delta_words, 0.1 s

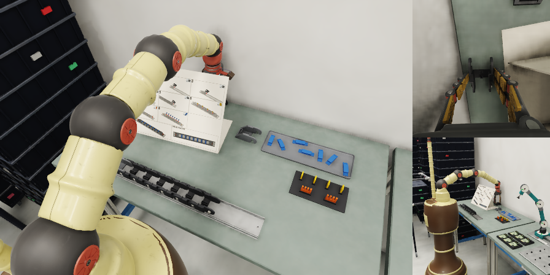R -19 787 909, 0 100 1, -48 1 -88, 66. Base. Camera 824, -6 75 66, 100 8 0

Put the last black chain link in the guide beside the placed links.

R right 0 close 21
